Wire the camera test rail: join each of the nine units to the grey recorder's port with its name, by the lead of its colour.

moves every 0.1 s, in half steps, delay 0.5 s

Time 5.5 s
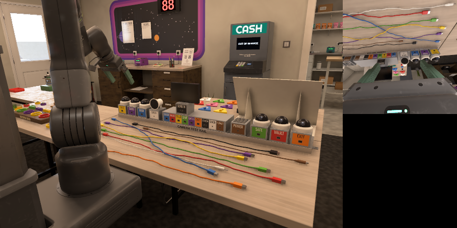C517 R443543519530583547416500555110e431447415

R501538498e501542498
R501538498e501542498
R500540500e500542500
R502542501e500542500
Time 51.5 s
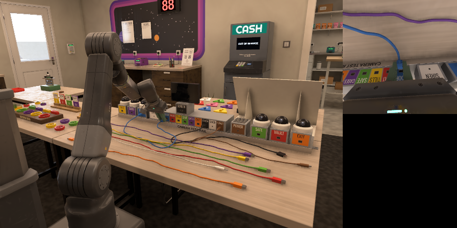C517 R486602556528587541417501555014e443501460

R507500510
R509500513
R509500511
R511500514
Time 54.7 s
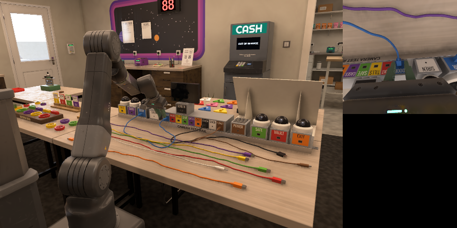C517 R483594556526587543415500552023e440497453

R397500474500444500500
R398500472499446502500
R398502472499446502500
R398502470499444502500
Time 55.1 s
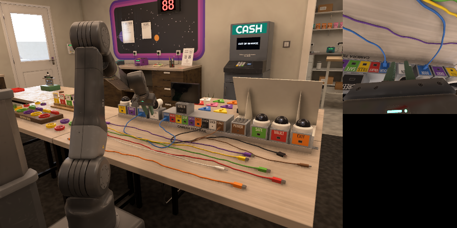C517 R463589549510587549402500520023e436492442

R400504471499444502500
R402510471499444502500
R410526473500446500500
R422544475500448500500
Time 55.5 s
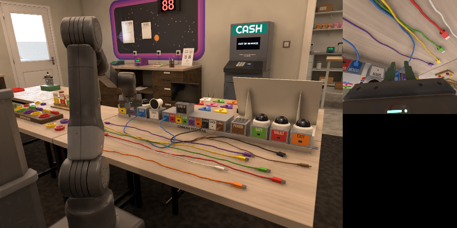C517 R441589544491587549402500480023e432490437

R447554480499456502500
R474554488499468502500
R491540495499484502500
R499524498
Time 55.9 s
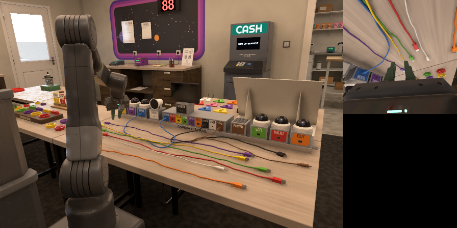C517 R420591538472587541418500443023e430490436

R502510499
R502502499500500500500
hold
hold
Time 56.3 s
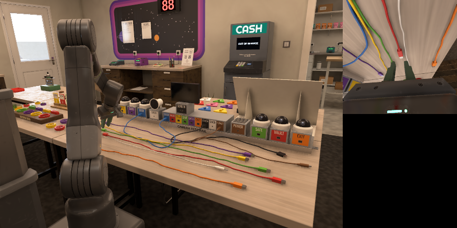C517 R410602535461586532437500422023e428492444

R498510499499494498500
R496520499499488498500
R498526499
R501522498500496500500
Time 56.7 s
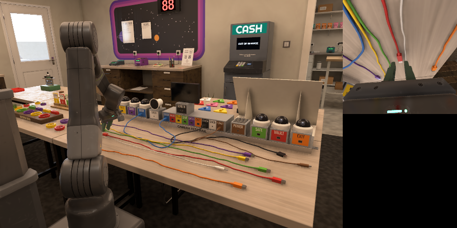C517 R410605535460586531438500422023e428493445

R501516498
R501512498
hold
hold
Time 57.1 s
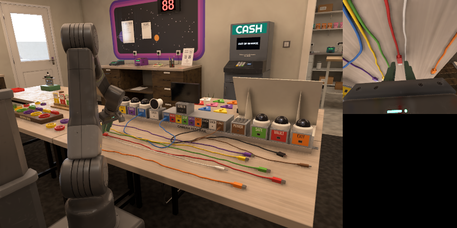C517 R410608535460587528442500418023e428494449

R501502498500500500477
hold
hold
hold
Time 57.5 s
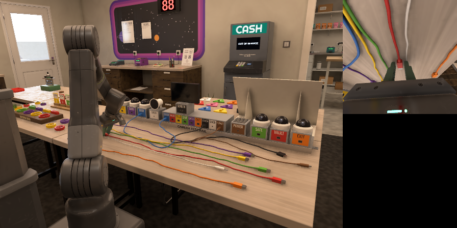C517 R410611535459587528443500418023e428495451

hold
hold
R502490501
R504476501
